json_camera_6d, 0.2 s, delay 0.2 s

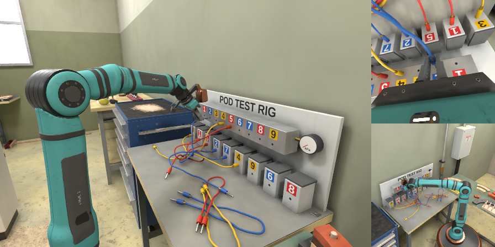R 78 -30 1098, 56 70 45, -41 -24 88, 14. Camera 479, -2 -96 -28
{"arm": {"position": [0.078, -0.030, 1.098], "rotation": [-0.722, 0.675, -0.150, -0.409, -0.242, 0.880], "gripper": 0.014}}

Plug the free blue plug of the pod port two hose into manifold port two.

{"arm": {"position": [0.081, -0.031, 1.101], "rotation": [-0.729, 0.667, -0.150, -0.409, -0.250, 0.878], "gripper": 0.000}}
